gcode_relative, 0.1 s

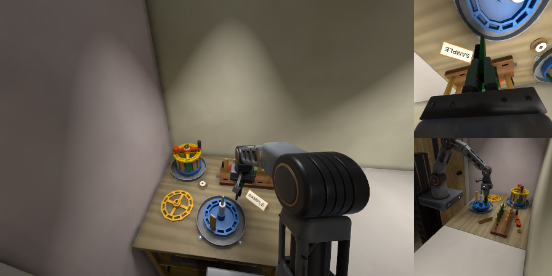R 475 82 191, 1 0 -100, 11 99 1, 8. Base. Camera 27 177 769, 80 10 -59, 12 -99 0

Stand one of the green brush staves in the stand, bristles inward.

G91 G1 X-8.0 Y-3.1 Z0.4 A0.0 B-0.1 C4.2 S0.0
